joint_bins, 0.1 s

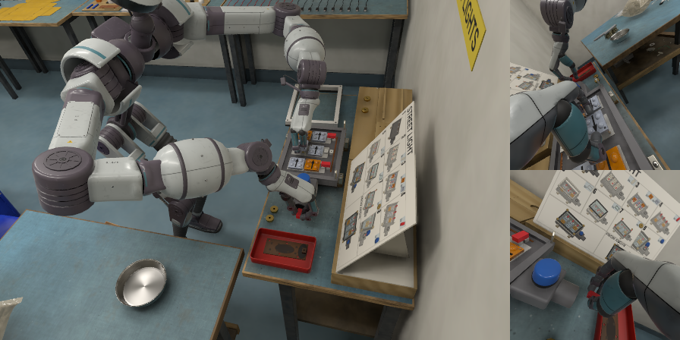R joints 133 58 -119 113 -127 52 -112, 751 -265 876, 0 0 -100, 100 4 0, 8, tips 22 43 153, 34 71 154, 9 72 154. L joints 104 43 -80 108 91 -57 -22, 665 13 883, 0 -1 -100, -14 99 -1, 26, tips 24 -26 134, 25 -90 135, 9 -55 79. Torso joints 395. Base. Camera 995 -906 1769, -35 61 -71, 91 39 -12

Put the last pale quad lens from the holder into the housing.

128 128 128 128 128 128 128 0 128 128 128 128 128 128 128 128 128 127 128 127 129 124 130 128 23 128 128 128 128 128 128 128 128 128 128 128 128 128
